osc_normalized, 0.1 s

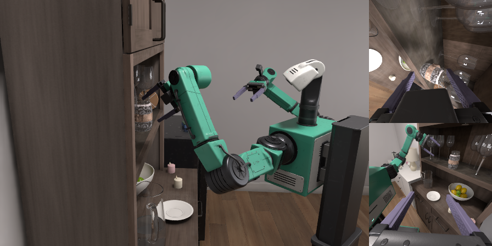R 403 -100 424, -8 93 -35, 100 6 -7, 80. L 396 415 454, 84 5 -55, 50 33 80, 80. Camera -432 1052 700, 70 -66 -27, -68 -73 2

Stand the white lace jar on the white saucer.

[0.000, 0.000, 0.000, 0.000, 0.000, 0.000, -1.00, 0.031, -0.011, 0.002, 0.090, 0.028, -0.049, -1.00]
